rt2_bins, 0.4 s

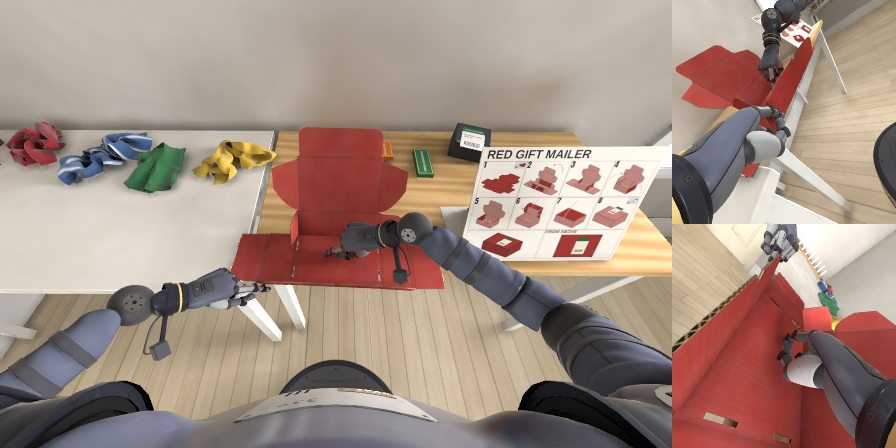R 461 -39 804, 21 13 -97, 10 98 15, 0, tips 33 77 95, 29 110 122, 5 40 64, -10 37 59, -22 37 54. L 329 227 808, 11 -29 -95, -49 81 -31, 0, tips 33 -78 95, 28 -110 121, 5 -40 64, -10 -38 58, -22 -37 54. Base. Head 0 55. Camera 120 0 1431, 58 0 -82, 0 -100 0

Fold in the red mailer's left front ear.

0 128 128 128 128 128 128 255 128 128 128 128 129 127 128 128 128 128 128 128 128 128 128 169 122 130 137 123 114 255 128 128 128 128 128 128 128 128 128 128 128 128 128 128 128 128 128 128 128 128
